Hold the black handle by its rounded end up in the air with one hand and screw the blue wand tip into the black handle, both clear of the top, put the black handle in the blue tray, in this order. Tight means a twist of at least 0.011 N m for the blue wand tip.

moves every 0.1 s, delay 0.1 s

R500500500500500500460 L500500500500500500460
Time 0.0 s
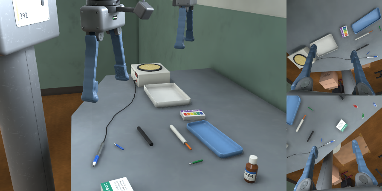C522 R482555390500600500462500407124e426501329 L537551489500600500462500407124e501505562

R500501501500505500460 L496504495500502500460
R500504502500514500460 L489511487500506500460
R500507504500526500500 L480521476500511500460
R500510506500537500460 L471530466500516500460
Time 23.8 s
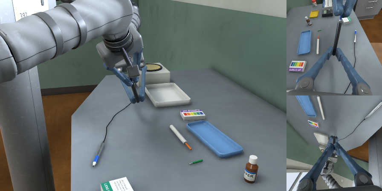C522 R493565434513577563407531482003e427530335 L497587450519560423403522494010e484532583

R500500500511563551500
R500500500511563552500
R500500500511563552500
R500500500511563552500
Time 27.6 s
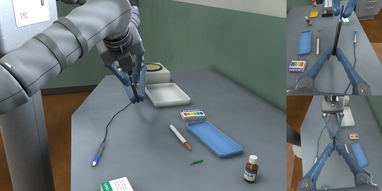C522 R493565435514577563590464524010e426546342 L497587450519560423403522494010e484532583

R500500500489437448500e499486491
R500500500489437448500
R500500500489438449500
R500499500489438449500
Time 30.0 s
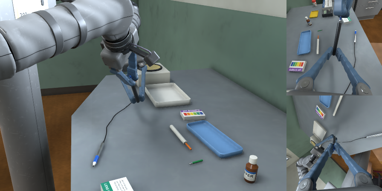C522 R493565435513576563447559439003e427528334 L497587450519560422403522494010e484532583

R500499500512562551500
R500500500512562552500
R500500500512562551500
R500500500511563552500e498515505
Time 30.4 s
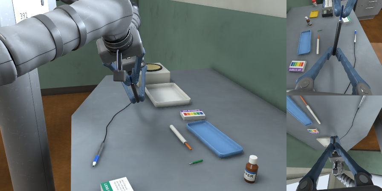C522 R493565435513576563401511508003e426532335 L497587450519560423403522494010e484532583

R500500500511563552500
R500500500512563552500
R500500500512562551500
R499500500512562551500
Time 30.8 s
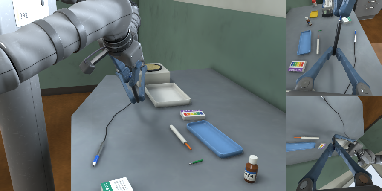C522 R493565435514576563429463560003e426536337 L497587450519560423403522494010e484532583

R500500500511562552500
R500499500511562552500
R500499500511562552500
R500500500511563552500
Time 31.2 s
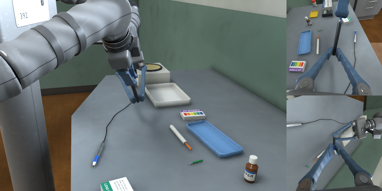C522 R493565435514576563520436574003e426541339 L497587450519560422403522494010e484532583

R500500500511563552500
R500500500512563551500e499521512
R500500500512562551500e499522514
R500500500512562551500
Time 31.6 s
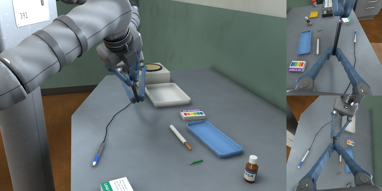C522 R493565435514577562583456535003e426545342 L497587450519560422403522494010e484532583

R500500500512562552500
R500499500512562552500
R499499500512562552500
R500499500511560549510
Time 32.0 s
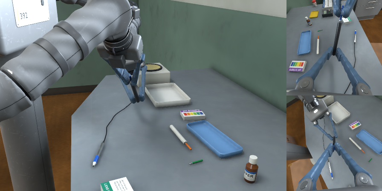C522 R493565434514577563590516460003e426554347 L497587450519560422403522494010e484532583

R500500500508545538504
R500500500505528524500
hold
hold
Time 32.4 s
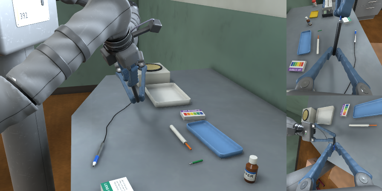C522 R493565434513577563550549429010e426557351 L497587451519560422403522494010e484532583

R500500500501502501500
hold
hold
R500500500500500500500
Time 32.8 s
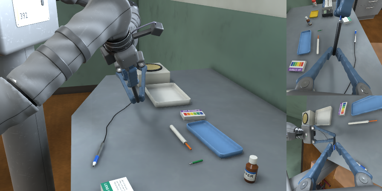C522 R493565434513577563547551428010e426558351 L497587450519560423403522494010e484532583

hold
hold
R500500500496481484500
R500500500493462469500
R500500500491447456500e499483485
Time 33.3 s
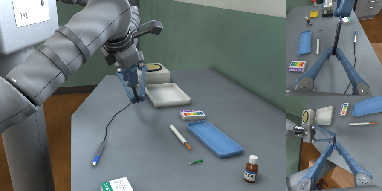C522 R493565434513577563564542435010e426556349 L497587450519560423403522494010e484532583

R500500500490441451500e498482485
R500500500489439449500
R500500500489438449500
R500499500489438448500
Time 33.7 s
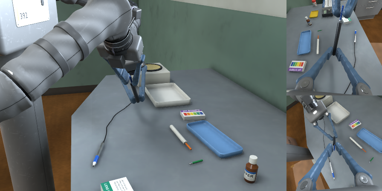C522 R493565435514577563598498481010e426552346 L497587450519560423403522494010e484532583

R500500499489438449500
R500499500489438448500
R500500500489438448500
R500500500489437448500
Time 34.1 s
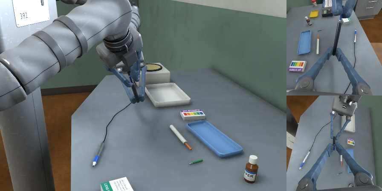C522 R493565435514577563572448547010e426545341 L497587450519560423403522494010e484532583

R500500499489437449500
R500500500489437449500
R500500499489438449500
R499500500490438448500
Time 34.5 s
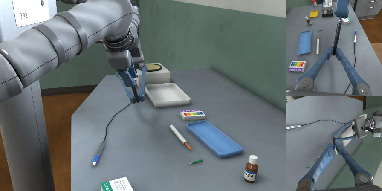C522 R493565435513576563492437578010e426539338 L497587450519560423403522494010e484532583

R499500500489437448500
R500500500489437448500
R500500500489437448500
R500500500489438449500
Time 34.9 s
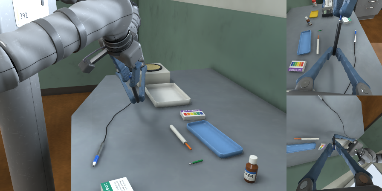C522 R493565435513576563412480543010e426533336 L497587450519560423403522494010e484532583

R500500500489438449500
R500500500489438449500
R500500499489437448500
R500500499489437448500
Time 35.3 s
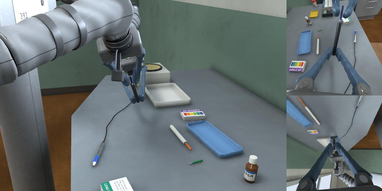C522 R493565435513577563405528485010e427531335 L497587450519560423403522494010e484532583

R500499500489437448500
R500500500489437449500
R500500500489440451490
R500500500492455463500
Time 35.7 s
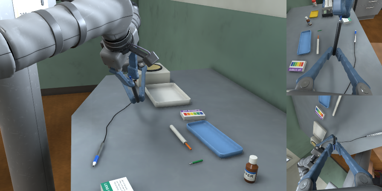C522 R493565434513577563473564428010e427527333 L497587450519560423403522494010e484532583

R500500500496475479500
R500500500501505504500
R500500500506531526500
R500500500509549541500
